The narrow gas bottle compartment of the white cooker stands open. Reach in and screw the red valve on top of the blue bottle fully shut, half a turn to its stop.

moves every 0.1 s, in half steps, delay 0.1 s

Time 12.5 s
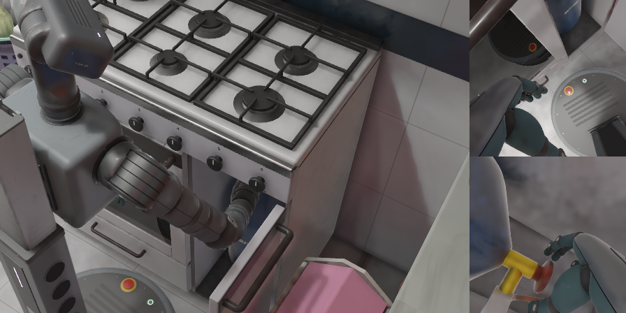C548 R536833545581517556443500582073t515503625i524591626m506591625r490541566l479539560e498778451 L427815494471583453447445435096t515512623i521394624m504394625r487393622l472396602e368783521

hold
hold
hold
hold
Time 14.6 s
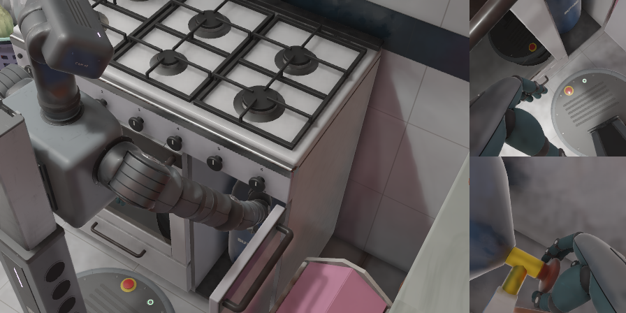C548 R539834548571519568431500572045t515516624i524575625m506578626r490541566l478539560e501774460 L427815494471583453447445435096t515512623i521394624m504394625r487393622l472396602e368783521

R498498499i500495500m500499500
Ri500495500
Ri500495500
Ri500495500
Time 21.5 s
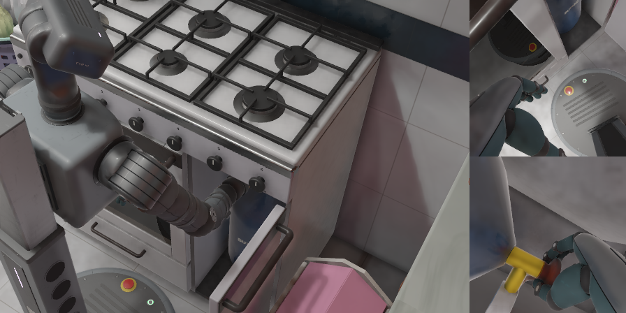C548 R540835548595518524476499597023t522532622i523564624m506576626r490542556l478541551e485782463 L427815494471583453447445435096t515512623i521394624m504394625r487393622l472396602e368783521

R493498501497524501500
R493498501497516501500
R493498501497510501500
hold
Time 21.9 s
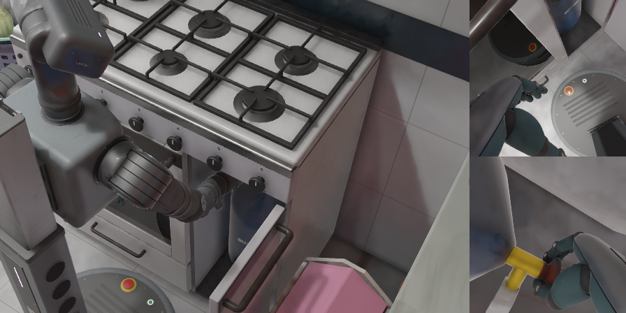C548 R540835547598518508492499600023t522532622i523564624m506576626r490543556l478541551e480780471 L427815494471583453447445435096t515512623i521394624m504394625r487393622l472396602e368783521

hold
Rt496520493i499490497m499482495
Rt498507498i500497499m500494499
Rt500499500i500501500m501500500
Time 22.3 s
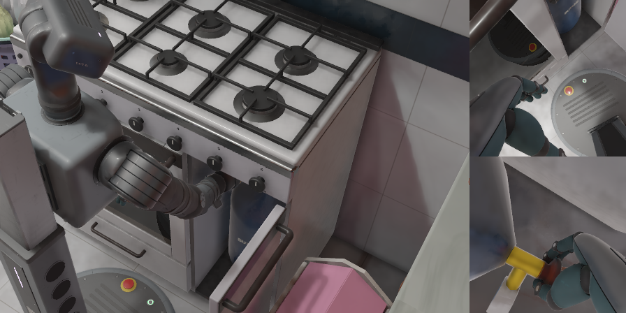C548 R540835547598518507493499600023t522532622i523564624m506576626r490543556l478541551e479780472 L427815494471583453447445435096t515512623i521394624m504394625r487393622l472396602e368783521

Rt500499500i500501500m501501500
Rt499499500i500501500m500501500
Rt499498500i500502500m500502500
Rt498492500i500508500m500505499r500499501l500499501
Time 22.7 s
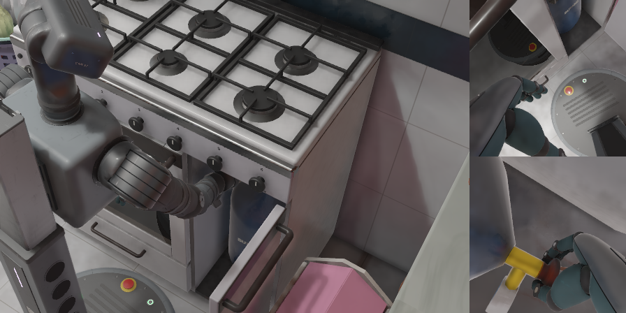C548 R539834547598518506494500600028t522529622i524567624m507578626r490543556l478541551e479780472 L427815494471583453447445435096t515512623i521394624m504394625r487393622l472396602e368783521

Rt495489502i500509501r500497503l501498503
Rt493488502m500502500r500498506l500498505
Rt493490502m500498500r500499504
Rt495492500i500504500m500499500r500500503l500500502
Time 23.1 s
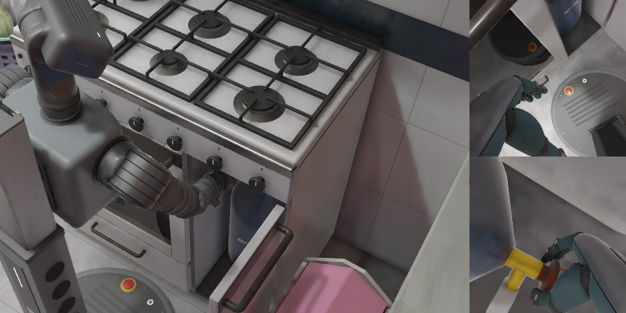C548 R539835548598519506494500600047t517517624i524576625m507582626r490540560l478539555e479780472 L427815494471583453447445435096t515512623i521394624m504394625r487393622l472396602e368783521

R501498498500496500500t497494500i500505500r500501504l501500502
R502498496500490500500t500498500r500500504
R501498494500480500500t501500500r500500502
R500498496501472498500t501502500i500501500r500500502l500500502
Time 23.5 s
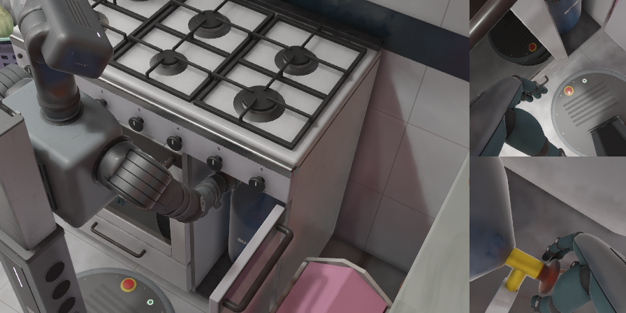C548 R539834548598519511489500599055t514511624i524580625m507582625r490540565l479539557e480781470 L427815494472583453447445435096t515512623i521394624m504394625r487393622l472396602e368783521

R500498496501470498500t501501500
R502498496500468500500l500500502
R502498496500466500500
R502498496500466500500
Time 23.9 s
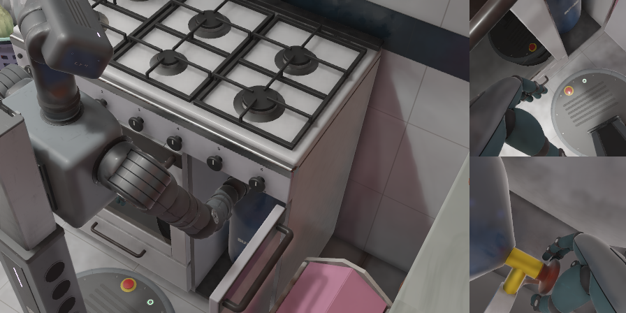C548 R539834548592518534465500594054t515512624i524581625m507582625r490540566l479539559e487782460 L427815494472583453447445435096t515512623i521394624m504394625r487393622l472396602e368783521

R503498495500466500500
R503498495500468500500t500503500i500497500m500497500
R504498497500470500500t500505500i500495500m500495500
R503498499499472502500t500505500i500495500m500495500
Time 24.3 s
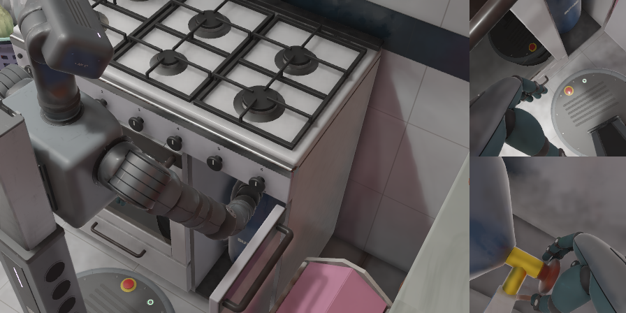C548 R539834548581518556443501582051t515513624i524580625m507580626r490540566l479539560e497777457 L427815494471583453447445435096t515512623i521394624m504394625r487393622l472396602e368783521

R501498498499478502500t500501500i500499500m500499500
R500498496500486500500t501513498i499494499m499494498r500500498l500500499
R499498497500492500500t502527494i499488498m499487496r500500497l501500497
Rt502532491i499485497m499483495
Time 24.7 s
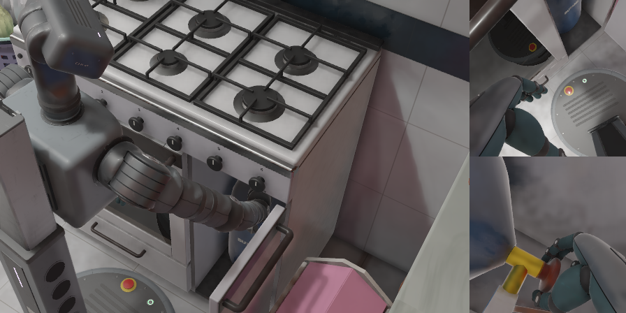C548 R540834548572518567431501573041t516520624i523573625m506578626r490540565l478539559e501774460 L427815494471583453447445435096t515512623i521394624m504394625r487393622l472396602e368783521

Rt501521494i499493498m500486496r500500497l501501497
Rt500523493i499492498m500480494r500500497
Rt499527490i499489497m500479493l500500498
R495496497500502500500t499526490i499489497m500479493r500500497l500500498
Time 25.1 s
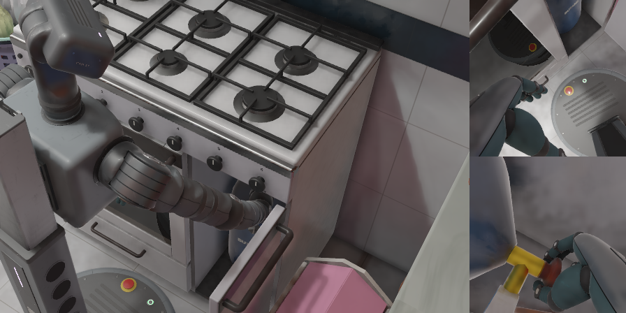C548 R540835548571519568431500572027t521530622i522566624m505576625r490540561l479540555e501773461 L428815494471583453447445435096t515512623i521394624m504394625r487393622l472396602e368783521

R495496497500506500500t498528490i499488497m500477493l500500498
R494498499501512498500i499487497m500476493r500501497l500501498
R491498500501520498500t497526490i499487496m500476492l500501498
R491496500500528500500r499501498
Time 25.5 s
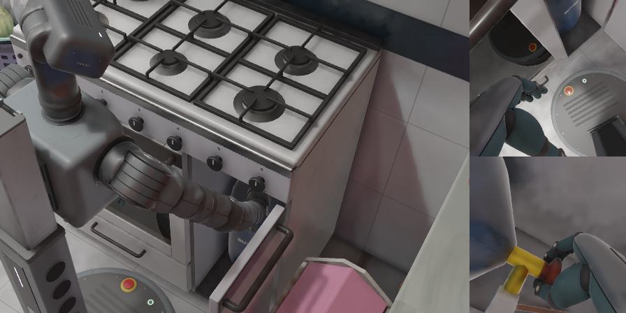C548 R540835548575518564435500576023t522532622i523564624m505576626r491541558l479540553e501774460 L427815494471583453447445435096t515512623i521394624m504394625r487393622l472396602e368783521

R493496501498532499500
R492496503498534499500r499501499l500501499
R492496503500536500500
R492496503500536500500
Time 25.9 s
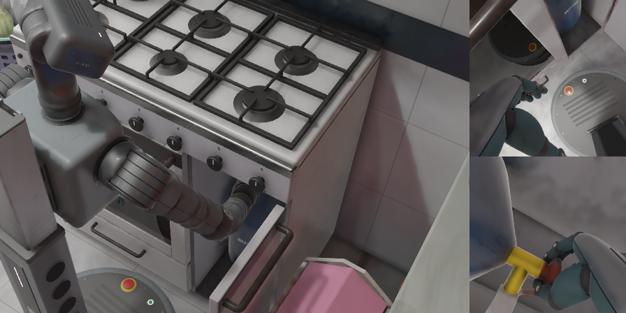C548 R540835548587518545454499589023t522532622i523564624m505575626r490542557l478541551e495779457 L427815494471583453447445435096t515512623i521394624m504394625r487393622l472396602e368783521

R492496503498536499500t496526490r500501499
R493496501498536499500
R493496501498534499500
R492496503497532501500
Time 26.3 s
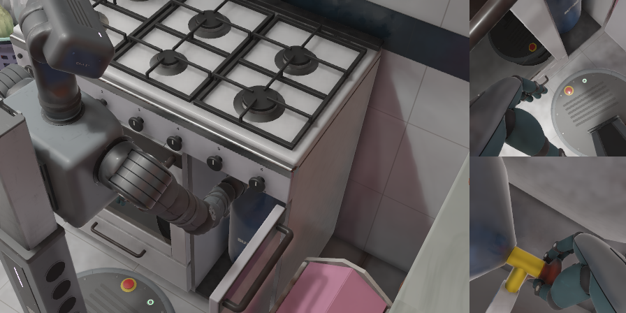C548 R540835548596518522478499598022t522532622i523564624m505575626r490543556l478542551e485782463 L427815494471583453448445435096t515512623i521394624m504394625r487393622l472396602e368783521

R492496503497526501500
R493496501498516499500
R493496501498510499500
Rt495526490
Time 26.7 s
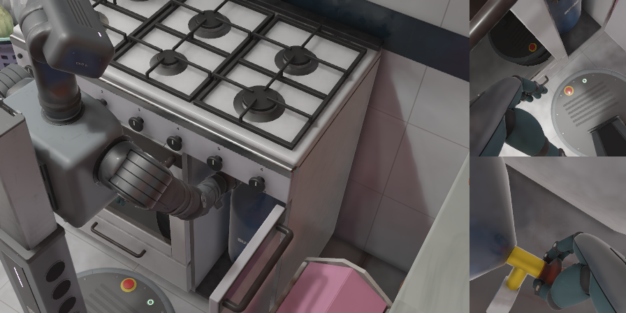C548 R540835547598517507493499600022t522532622i523564624m505575626r490543556l478542551e480780471 L427815494471583453447445435096t515512623i521394624m504394625r487393622l472396602e368783521

R494496499499502502500
hold
hold
Rt496519493i499491497m501482494
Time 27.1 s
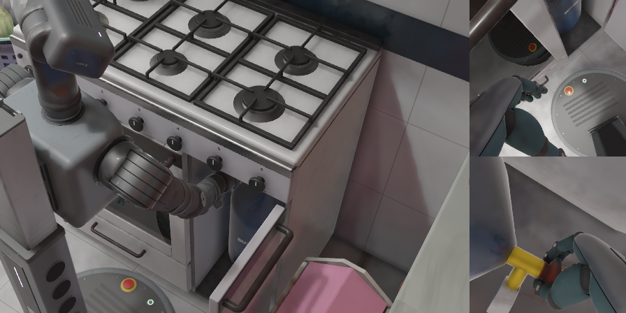C548 R540835547598518507493499600022t522532622i523564624m505575626r490543556l478542551e480780472 L427815494471583453447445435096t515512623i521394624m504394625r487393622l472396602e368783521

Rt498507498i500497499m500494498
Rt500499500i500501500m499500500
Ri500501500m499501500
Rt499499500i500501500m500501500
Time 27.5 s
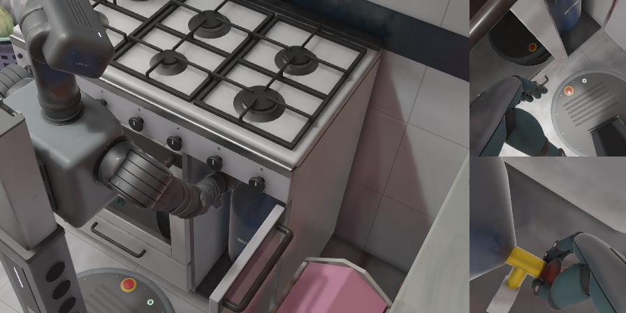C548 R540835547598518506494499600026t523530622i523566624m505577626r490543556l478542551e480780472 L427815494471583453447445435096t515512623i521394624m504394625r487393622l472396602e367783521

Rt499498500i500502500m500501500
Rt497492500i500507500m500504499r500499501l500499501
R496498500t494488501i500509500m501504499r500497503l500500503
Rt491486502i501507501m501502500r500498506l500499503
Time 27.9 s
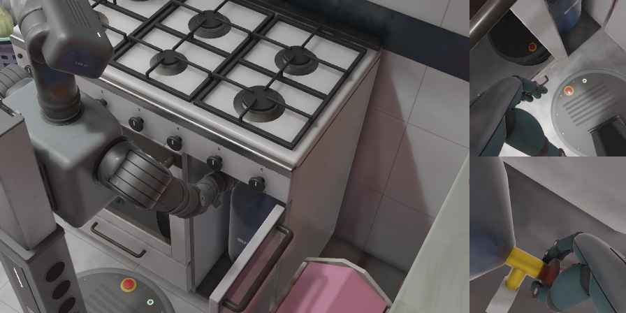C548 R539834548598518506494500600035t522525622i523571624m505580626r490542557l478541552e479780472 L427815494471583453447445435096t515512623i521394624m504394625r487393622l472396602e367783521

Rt491488502m501498500r500499504l501498506
Rt494491501i501504501m501499500r500500503
R499498497500496500500t498495500i500505500m501500500r500500502l500500503
R499498497500490500500t501499500r500500502l500500502
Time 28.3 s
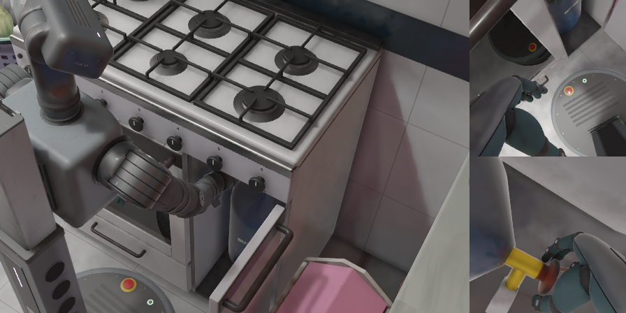C548 R539834548598518506494500600053t513511625i524578625m506580626r490540562l479539558e479780472 L427815494471583453447445435096t515512623i521394624m504394625r487393622l472396602e368783521

R502500496500480500500t502502500m500501500r500500502
R503498495500474500500r500500502
R501498494500470500500r500500502
R502498496500466500500
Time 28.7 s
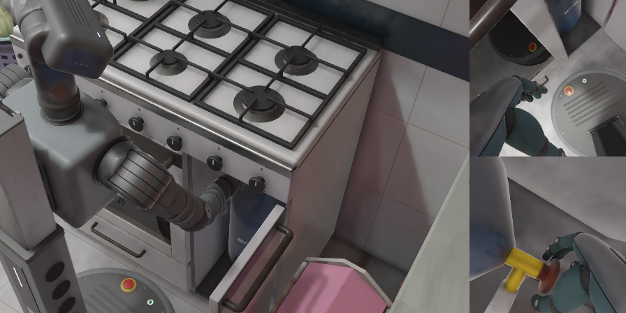C548 R539834548596518522478500598054t515512625i524581625m506581626r490540565l478539559e483782465 L427815494472583453447445435096t515512623i521394624m504394625r487393622l472396602e368783521

R502500496500466500500r500500501
R502498496500466500500
R502498496500466500500
R503498495500468500500t500503500i500497500m500497500
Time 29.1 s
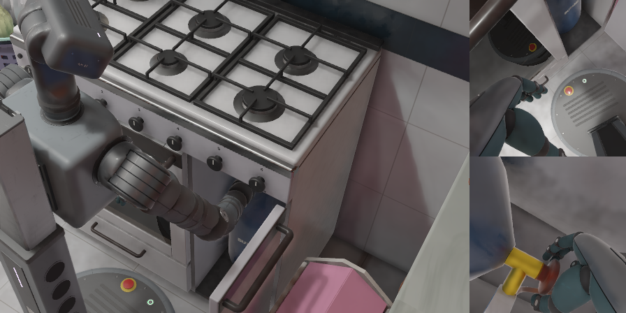C548 R539834548587518546453500588054t515512625i524581625m506582626r490540566l478539559e493780458 L427815494472583453447445435096t515512623i521394624m504394625r487393622l472396602e368783521

R504498495500470500500t500505500i500495500m500495500
R502498496499472502500i500495500m500495500
R501498498499478502500t500501500i500500501m500499500
R501498498500486500500t501510498i500497499m500495498r500500499l501500499
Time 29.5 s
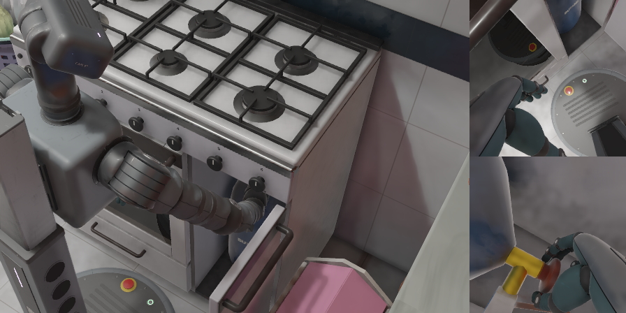C548 R539834548574519564435501576046t515516625i524577625m506578626r490540566l478539559e501775458 L427815494471583453447445435096t515512623i521394624m504394625r487393622l472396602e368783521

Rt502523495i499490498m500489496r500500497l501500497
R496498498500498500500t503530492i499485497m499484495
Rt501523494i499492499m500486496r500500497
Rt499525493i499492499m500480495r500500497l501500498
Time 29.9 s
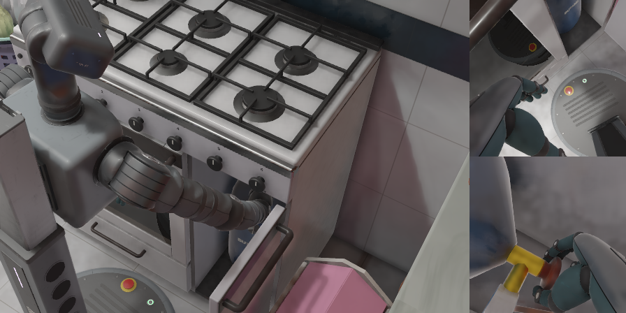C548 R540835548571519568431501573031t519526623i523567624m506578625r490540563l479539557e501773460 L428815494471583453447445435096t515512623i521394624m504394625r487393622l472396602e368783521

Rt499525491i499490498m500479494l501501498
Rt498526490i499490497m500479493r500500497l500501498
R496496498500506500500t498528489i499487496m500476492l500500498
R494496499500512500500r500501497l500500498
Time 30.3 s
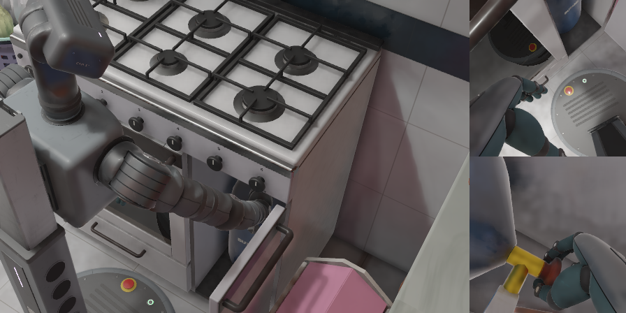C548 R540835548571519568431500573024t521532622i522565624m506576626r490540560l479540554e501773460 L428815494471583453447445435096t515512623i521394624m504394625r487393622l472396602e368783521

R493498501501520498500m500475492l500501498
R493498501501528498500
R493496501500534500500
R492496503498534499500t496527489r500501499l500501499
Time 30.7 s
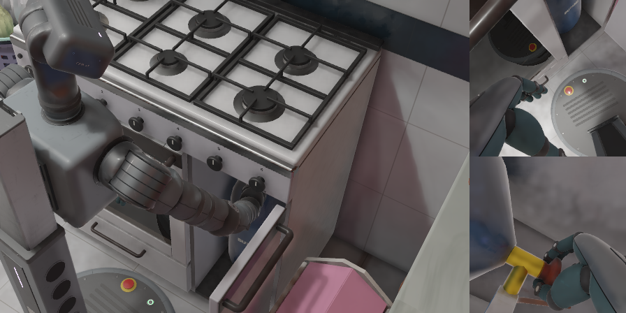C548 R540835548581518556444499583023t522532622i523564624m507576626r490541557l478541552e499776458 L427815494471583453447445435096t515512623i521394624m504394625r487393622l472396602e368783521

R492496503498534499500
R492496503498536499500
R492496503498536499500m499476491r499501499
R492496503497536501500
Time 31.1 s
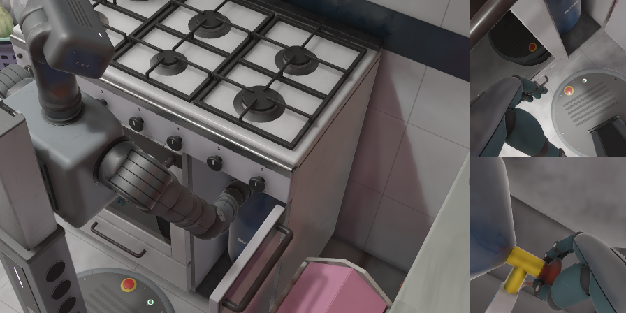C548 R540834548593518533466499594023t522532622i523564624m507576626r490542557l478542551e490781459 L427815494471583453448445435096t515512623i521394624m504394625r487393622l472396602e368783521

R492498503497536501500
R492498503497532501500t495526490r500501500
R492498503497524501500
R493498501497516501500
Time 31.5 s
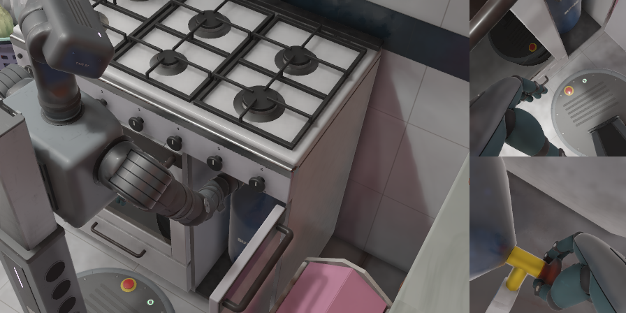C548 R540835547598518511489499599023t522532622i522564624m506576626r490542556l478542551e482781468 L427815494471583453447445435096t515512623i521394624m504394625r487393622l472396602e368783521

R493496501497510501500
hold
hold
Rt496519493i500491497m500481494
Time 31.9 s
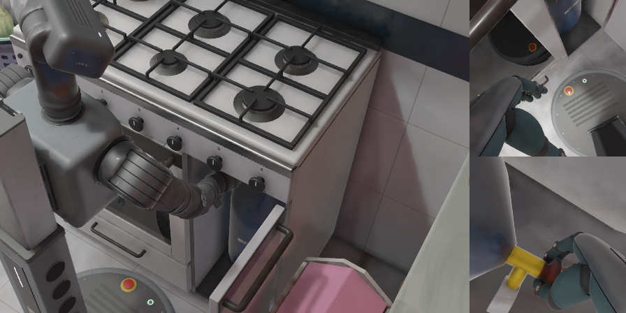C548 R540835547598518506494499600023t522532622i523565624m506576626r490543556l478542551e480780472 L427815494471583453447445435096t515512623i521394624m504394625r487393622l472396602e368783521

Rt498507498i500497499m500493498
Rt500499500i500501500m500501500
Rm500501500
Rt499499500i500501500m500501500
Rt498499500i500502500m500502500
Rt497492500i500507500m500505499r500499501l500499501
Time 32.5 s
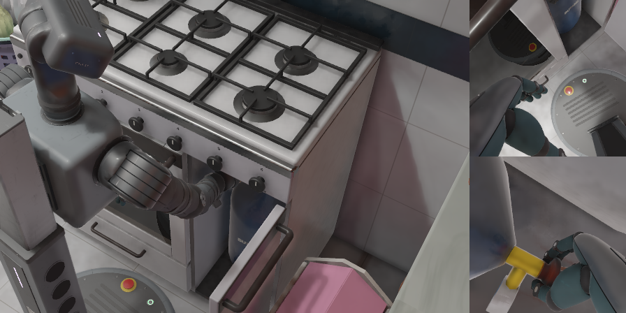C548 R540834547598518506494500600028t523529622i523567624m506578626r490543556l478542551e480780472 L427815494471583453447445435096t515512623i521394624m504394625r487393622l472396602e368783521

Rt494489501i500508500m500504499r500498504l500500503
Rt491487502i500507501m500500499r500499503l500499504
Rt490489502i501504501m500497500r500499507l501497504
R499498497500500500500t491489501i501505501m500499500l501498504
